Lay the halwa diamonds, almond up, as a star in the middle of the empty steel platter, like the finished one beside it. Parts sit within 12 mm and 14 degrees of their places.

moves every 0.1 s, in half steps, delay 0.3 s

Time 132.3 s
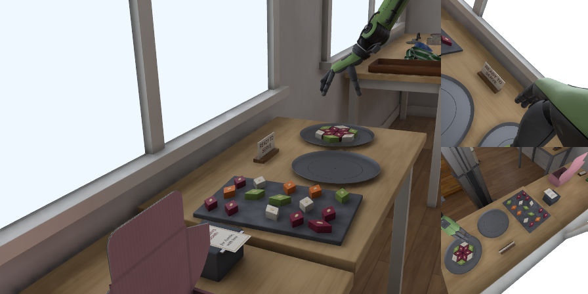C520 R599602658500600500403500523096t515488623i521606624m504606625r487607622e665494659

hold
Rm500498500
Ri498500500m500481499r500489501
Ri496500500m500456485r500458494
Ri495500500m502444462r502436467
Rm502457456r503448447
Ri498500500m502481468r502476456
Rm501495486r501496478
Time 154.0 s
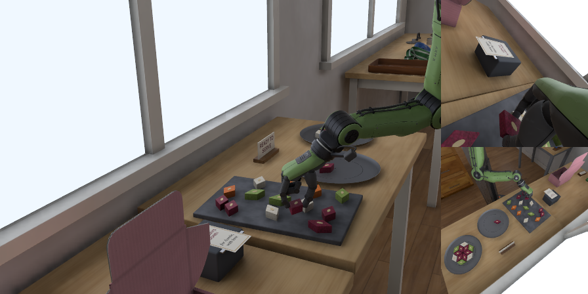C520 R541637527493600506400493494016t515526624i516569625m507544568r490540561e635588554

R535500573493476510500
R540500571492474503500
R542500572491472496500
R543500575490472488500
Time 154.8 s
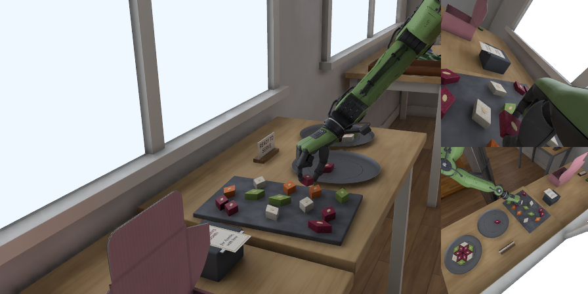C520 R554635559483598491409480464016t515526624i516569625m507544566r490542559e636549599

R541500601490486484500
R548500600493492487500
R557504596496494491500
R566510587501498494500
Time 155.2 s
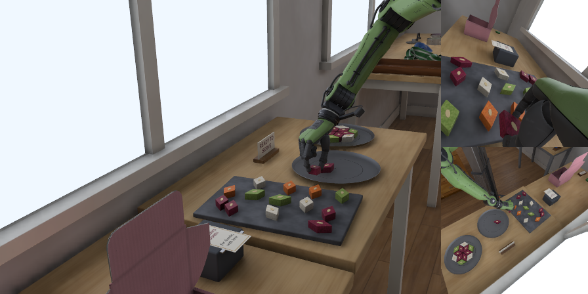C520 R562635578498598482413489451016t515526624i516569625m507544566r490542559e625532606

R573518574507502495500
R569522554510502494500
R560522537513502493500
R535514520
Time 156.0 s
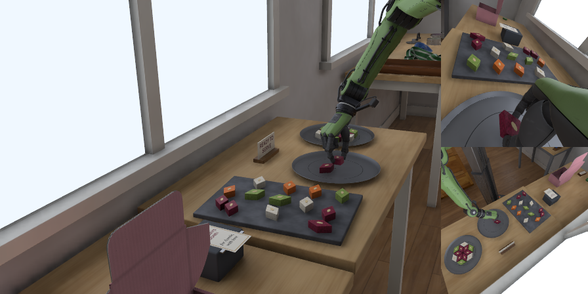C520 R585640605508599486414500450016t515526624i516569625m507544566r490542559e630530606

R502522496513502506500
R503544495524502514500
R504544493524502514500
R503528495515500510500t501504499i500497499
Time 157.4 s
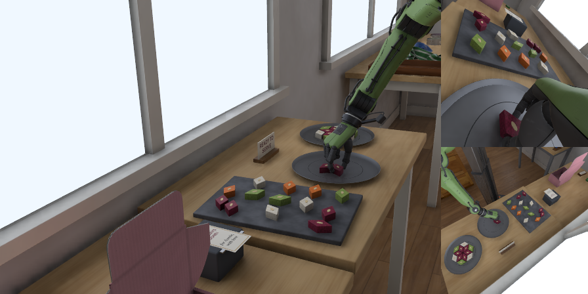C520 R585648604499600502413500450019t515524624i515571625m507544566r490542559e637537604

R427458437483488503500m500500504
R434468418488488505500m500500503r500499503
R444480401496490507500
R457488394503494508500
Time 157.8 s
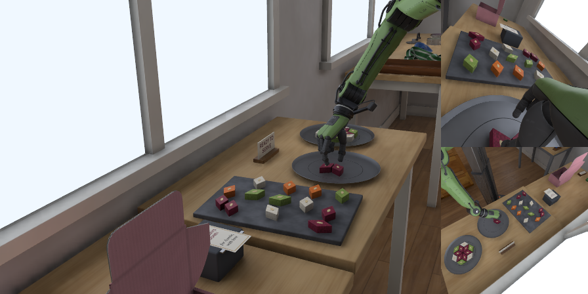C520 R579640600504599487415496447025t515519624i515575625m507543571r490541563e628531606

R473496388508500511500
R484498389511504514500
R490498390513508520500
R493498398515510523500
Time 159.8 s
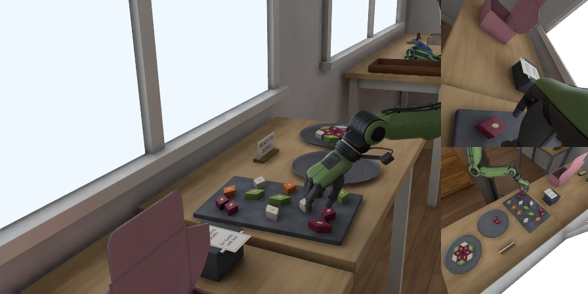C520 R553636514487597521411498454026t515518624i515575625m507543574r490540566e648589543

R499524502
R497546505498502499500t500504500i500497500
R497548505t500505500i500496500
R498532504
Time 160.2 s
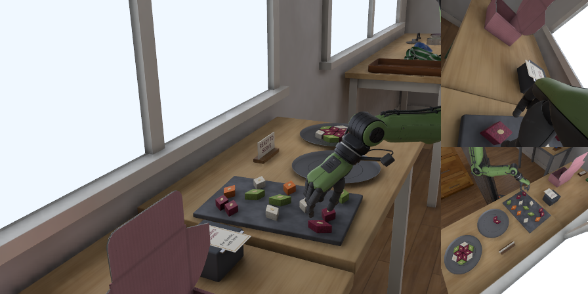C520 R553637512489597521412500452026t515518624i515575625m507543574r490540566e647590541

R500516500t500504500i500497500
Rt500503500i500497500
Rt500503500
R500500500t500504500i500497500
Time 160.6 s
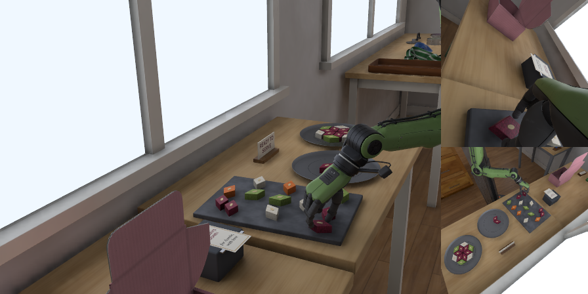C520 R553645512489597520412500453021t515522624i515572625m507543574r490540566e647590540

Rt500501500i500497500
Rt500502500i500498500
R502496501t500504499i500496499m500500497r500500497
R500476504
R500454513500502504500t500506499i500495499m500500497r500500497
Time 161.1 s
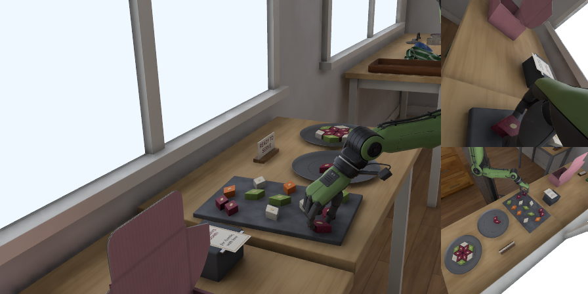C520 R553645512489597520412500453017t515525624i515570625m507543574r490540566e647590540

R498448544500504513500m500500497r500500497
R500456576498506521500m500500497r500500497
R505474594496504522500m500500497
R506488595493500519500i501494499r500501498
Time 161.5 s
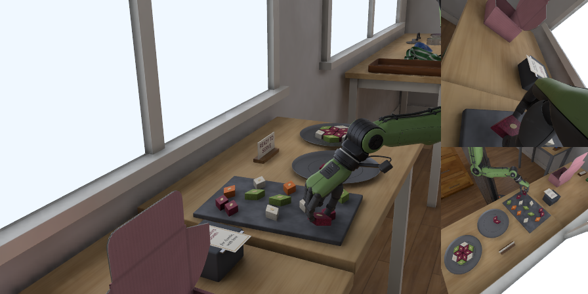C520 R553639514487597520411498454016t515526624i515569625m507544571r490540563e647590542

R508498591491494513500
R511500586489492508500
R513500582488490501500
R514500580489488495500
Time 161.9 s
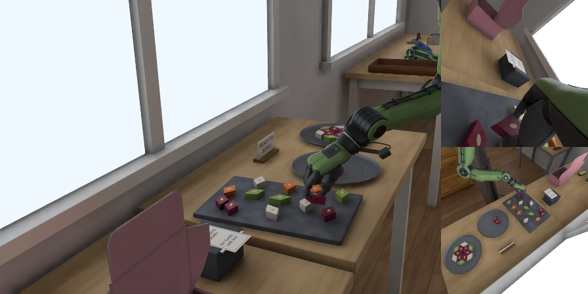C520 R554634533474595517412484456016t515526624i515569625m507544567r490541560e650579567

R512500580492488489500
R510500583492488485500
R507500589491488482500
R505500598490488479500
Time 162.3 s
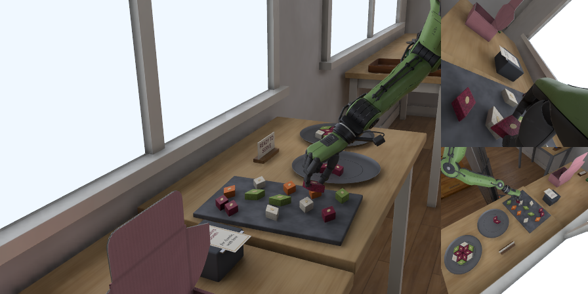C520 R556635549474596507416480450016t515526624i515569625m507544567r490541559e644559591

R504500609491490478500
R506500614490492479500
R514500616492494485500
R521498615494498490500
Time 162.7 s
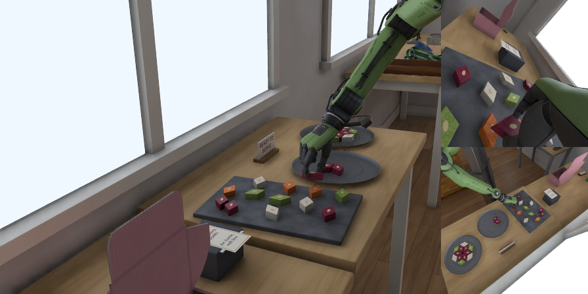C520 R558635568486599499418488444016t515526624i515569625m507544567r490541559e629538604

R531500614496502494500
R540502609500506496500
R550508601504510496500
R557514591508510497500
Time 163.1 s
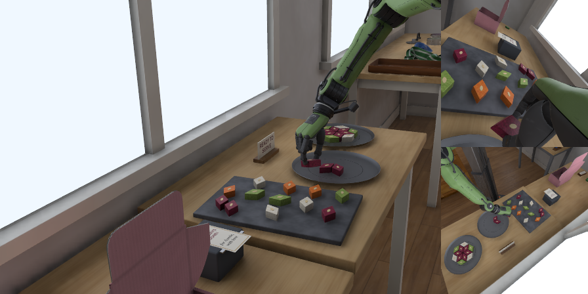C520 R561635592497600493419493442016t515526624i515569625m507544567r490541559e621529607

R558522571511510496500
R552524548513510497500
R530518524
R512508508
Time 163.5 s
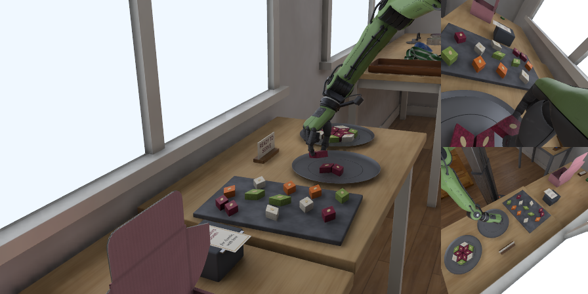C520 R572637613499600496415497447016t515526624i515569625m507544567r490541559e624530606

hold
R498500499501500498500
hold
hold
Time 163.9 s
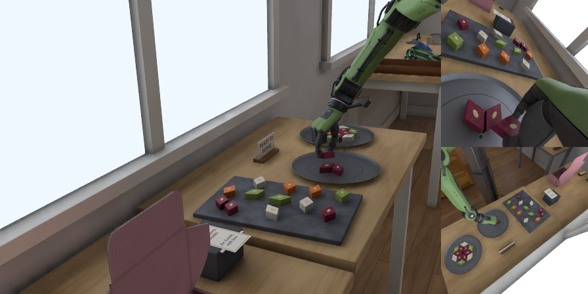C520 R578640618499600501413500450016t515526624i515569625m507544567r490541559e628533606

R502524496512500508500
R503546495522502513500
R504546493522502513500
R500530496515500510500t500504499i501496499m500500499r500501500
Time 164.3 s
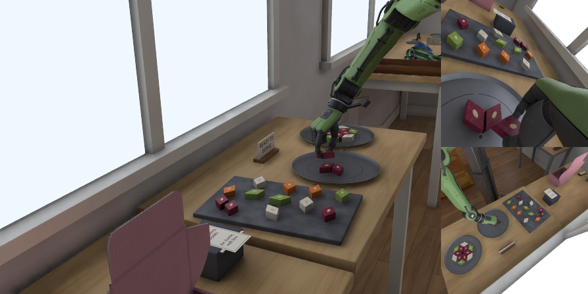C520 R577640618500600502413501450016t515526624i515569625m507544567r490541559e628532606

Rt500501500i500499500r500501500
R500504500t500499500i500501500m500500501r500499500
Rt500498500i500502500m500500501r500499500
Ri500502500
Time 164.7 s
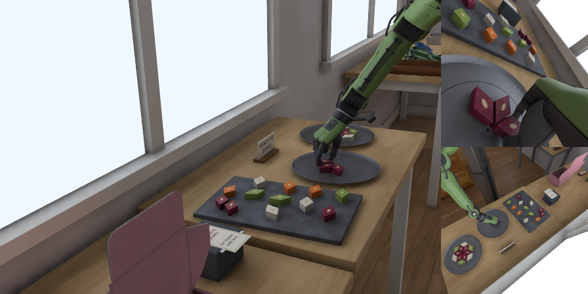C520 R577648617491598515413500450016t515525624i515569625m507544567r490542559e635540603

R500500500
Rt500498500m500500501r500500501
R500496500498500499500m500500504r500500504
R499478502490500493500m499500505r500500505
R491458504483500489500t500495500i500504500m499500505r500500505
R460448509486498493500m500500502
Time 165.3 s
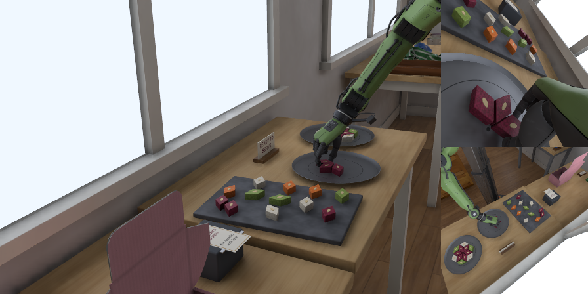C520 R577648617491598515413500451020t515523624i515571625m507543568r490541560e635540603

R428448511496498498500m500500502
R402456500506500505500
R396470484513504509500i500501500
R402486464520508514500
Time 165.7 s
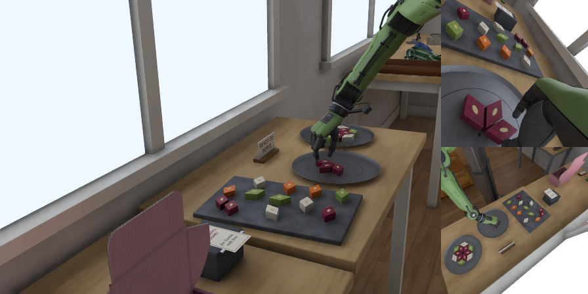C520 R575641618496600507413500450025t515519624i515574625m506543573r490541565e629534605

R412496452523512516500
R424500442522516518500
R432500435521518520500
R433502424519518521500
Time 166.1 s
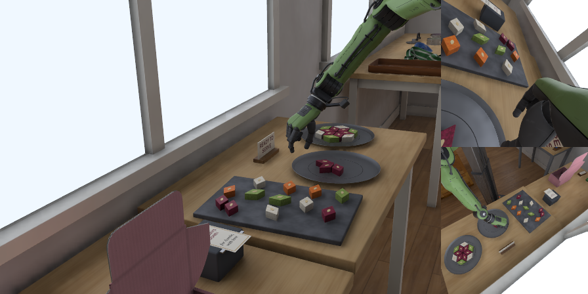C520 R554635616491598515412499452027t515518624i515576625m506543574r490541565e620530606

R432502417519518521500
R432502412516518517500
R429502409513516511500
R430502407508514506500
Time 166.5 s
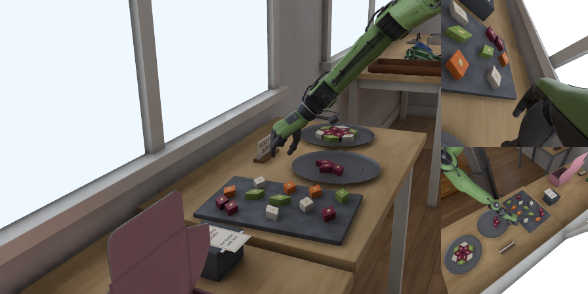C520 R539634603481593531408493463027t515518624i515576625m506543574r490541565e623540603

R429502404504512502500
R431500405502508496500
R433498406501504494500
R437498406497502492500
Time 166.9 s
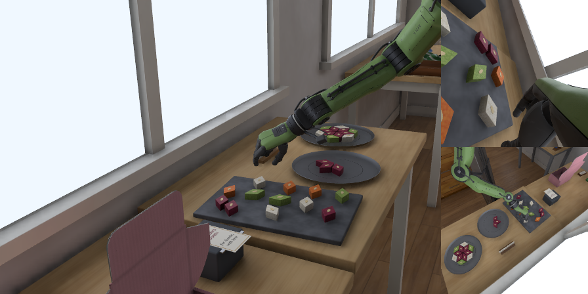C520 R523635582478588543404488474027t515518624i515576625m506543574r490541565e622569584

R441500403496500491500
R446502402494496490500
R450504403495494488500
R460508415494492490500
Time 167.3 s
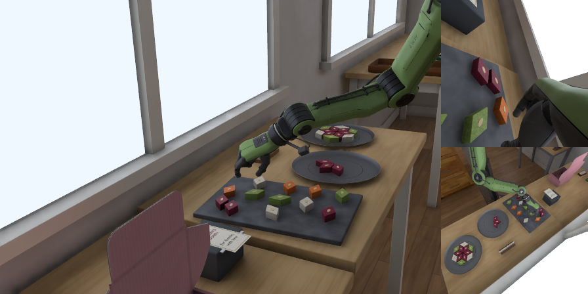C520 R511635565482588543403492477027t515518624i515576625m506543574r490541565e613579569

R472510430495494493500
R487508460496496496500
hold
R501500498
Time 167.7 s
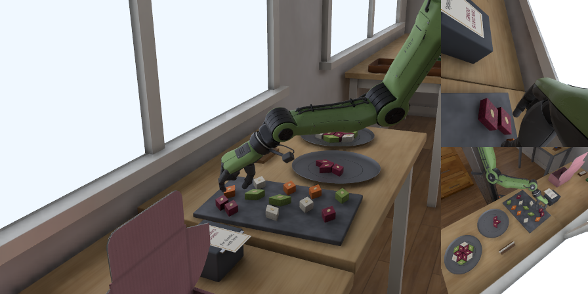C520 R501636546488591539403498474027t515518624i515576625m506543574r490541565e601585551

R502500501500500500500
R500504500
R500524500
R500544500498498499500t500505500i500496500
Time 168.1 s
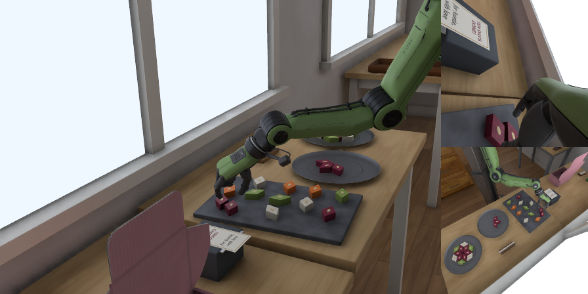C520 R499636541489592537404500472027t515518624i515576625m506543574r490541565e599585547

R502546501
R502532501t500505500i500496500
R501516498497500501500t500504500i500496500
R501506498t500504500i500496500
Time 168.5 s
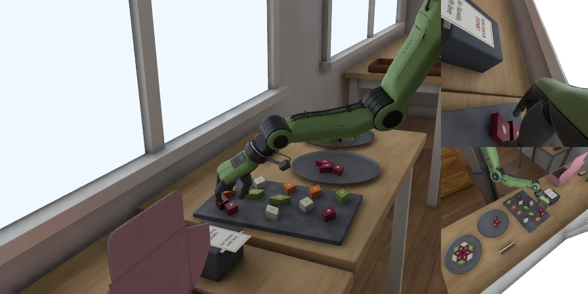C520 R500641541489592537404500472026t515518624i515575625m506543574r490541565e598585546

R501500498500500500500t500504500i500496500
Rt500504500i499496500
Rt500501500i500498500
Rt501505499i501495499m500500498r500500499
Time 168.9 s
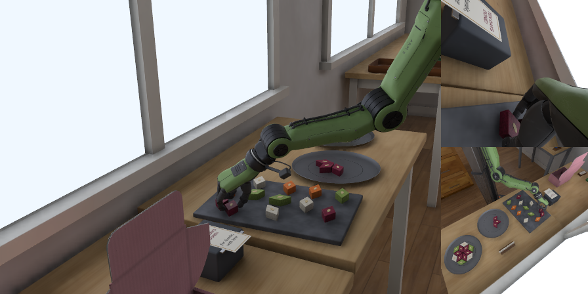C520 R500646541489593536404500471017t515524624i515570625m506543574r490541565e598585545

R500496500m500500497r500500497
R501478503502500501500t501507499i501493499m500500497
R504456511504502502500m500500497r500500497
R517450542505506507500t500507499m500500497r500500497
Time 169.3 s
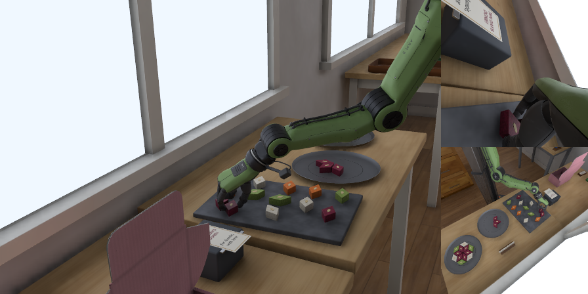C520 R500646541489593536404500471016t515525625i515570626m506543574r490541565e598585545

R532458574505508512500m500500497
R545474594507508513500
R552484597505504512500m500501498r500501498
R558494598505502512500
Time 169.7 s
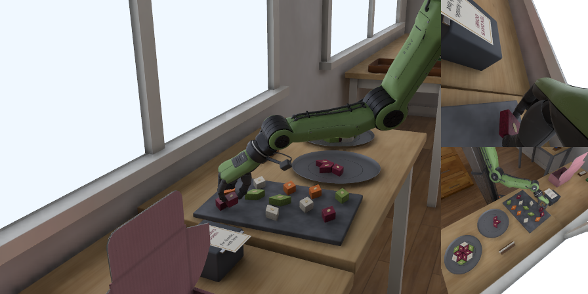C520 R501639544488592538404499473015t515526625i516569626m506543570r490541561e601585549

R563498598504500511500
R566500596500496509500
R567500594497494505500
R567500594496490503500
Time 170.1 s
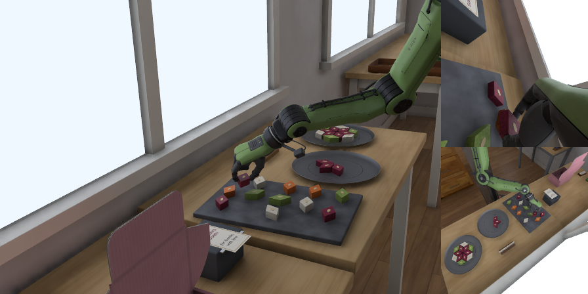C520 R513635566480588542403490476016t515526625i516569626m506544567r490542559e616577573

R567500594495488497500
R567500594491486491500
R566498591487484487500
R565498588484484483500
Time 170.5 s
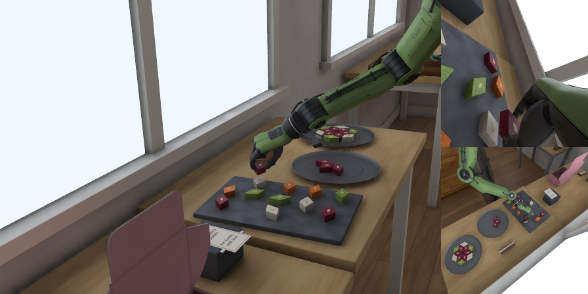C520 R524635584475588540405486472016t515526625i516569626m506544567r490542559e624564589

R563498585482484482500
R564498579481484484500
R569498572481486484500
R579498566480488486500
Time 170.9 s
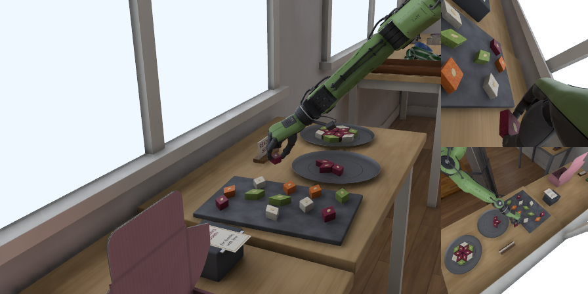C520 R538635602479593530408491463016t515526625i516569626m506544567r490542559e623542602

R589498560481490488500
R600498550481490488500
R606500539481492488500
R606504524483496489500
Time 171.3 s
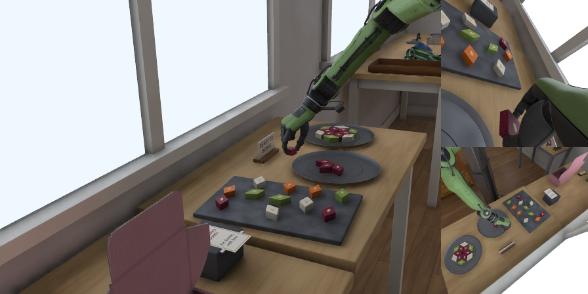C520 R552635617487598515411496454016t515526625i516569626m506544567r490542559e621533605

R605508510486498488500
R591516496490498488500
R571518488496500489500
R539514488
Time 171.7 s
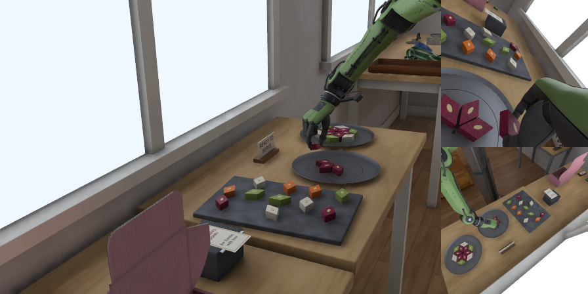C520 R574635626495600501413496450016t515526625i516569626m506544567r490542559e627533606

hold
hold
hold
R500498500
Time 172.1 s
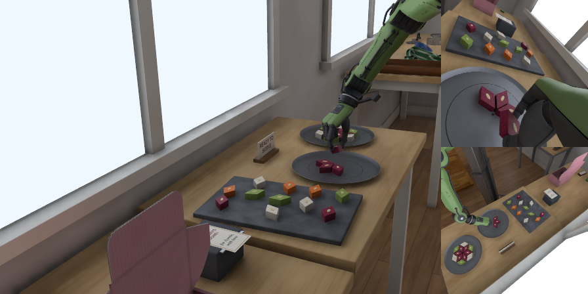C520 R589638624501600497414500450016t515526625i516569626m506544567r490542559e632534605

R501502498
R501520498509500504500
R502538496516502508500
R503542495520502510500
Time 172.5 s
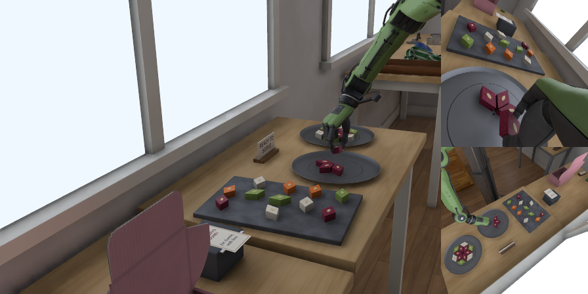C520 R589638624502600497414500450016t515526625i516569626m506544567r490542559e632534606

R502536496516500508500
R501524498512500508500
R501516498507500504500t500505499i500495499
R500506500504500502500t500501500i500498500
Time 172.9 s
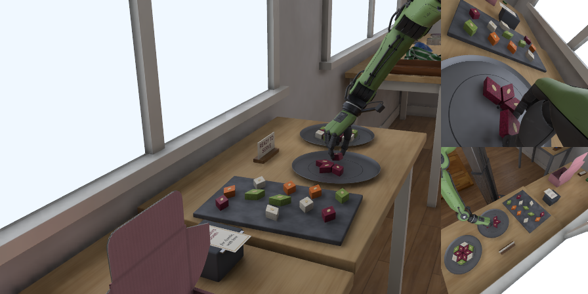C520 R589645624496600507413500450016t515526625i516569626m506544567r490542559e636537604

R500500500499500502500t500499500i500501500
R501496503489498513500t500498500i500502500
R503490504482498522500t500497500i500504500
R504488504479498530500t500497500
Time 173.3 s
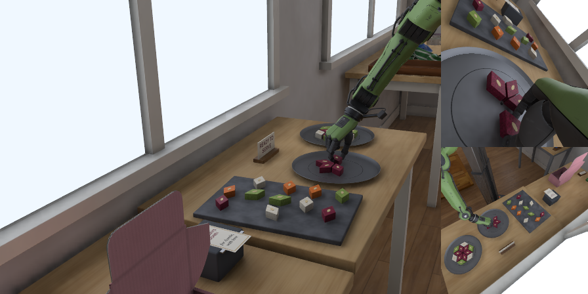C520 R589648624493599512413500450017t515525625i515569626m506544567r490542559e638541602

R504488502480500530500t500497500i500501500m500500502r500500502
R495492493488500521500m500499504r500499504
R484496488t501500500m500499505r500499505
R481500488m500500505r500499505
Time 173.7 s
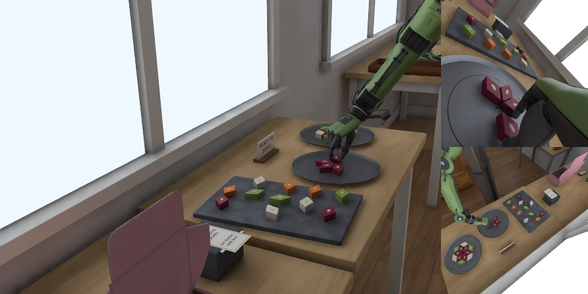C520 R589646625478597499415480451021t515522625i515573626m506544567r490542559e639548599

R484500492m500500502
R491500496m500500501
hold
hold
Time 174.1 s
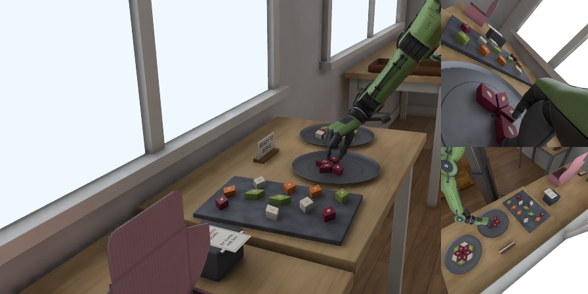C520 R586646622472596496417473451022t515522625i515573626m506543572r490540564e638552597

Ri500499500m500500501
hold
Rm500500501r500500501
R501498498
hold
R501498498500500500500
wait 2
R498478504493498496500
R492456507486496493500t500497500i500502500
R459450511486500493500t500496500i500504500
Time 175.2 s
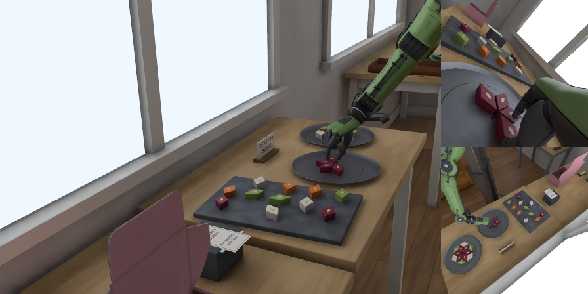C520 R585645622472596495417473451021t515522625i515572626m506543574r490540566e638552597

R424458509489508495500
R399470501493516496500
R393484491496520498500
R392494480499524497500
